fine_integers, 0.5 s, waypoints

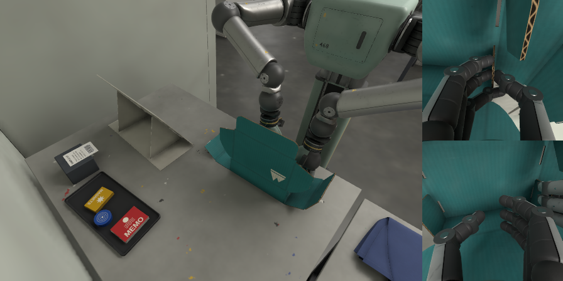R 538 -15 898, 16 17 -97, -4 98 17, 22, tips 0 -21 145, 23 18 147, 0 19 146, -23 19 146. L 541 109 860, 39 -1 -92, -2 100 -2, 0, tips 0 8 144, 23 -7 148, 0 -6 147, -23 15 135. Base. Camera 1096 234 1583, -52 -48 -71, -66 75 -3
53832,-1467,89763,-338,29669,2604,2182,0,-2084,14482,2303,1848,14672,0,1868,14629,-2303,1854,14645,54149,10928,86023,-311,27379,-152,0,0,833,14356,2303,-703,14753,0,-590,14662,-2303,1531,13479,0,0,0

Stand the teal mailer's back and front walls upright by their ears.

54072,-1418,89610,-334,29702,2602,2245,0,-2143,14468,2303,1887,14683,0,1795,14620,-2303,1869,14641,54332,10955,85882,-310,27399,-156,47,0,-1542,12953,2303,855,14015,0,1033,13896,-2303,924,13991,0,0,0
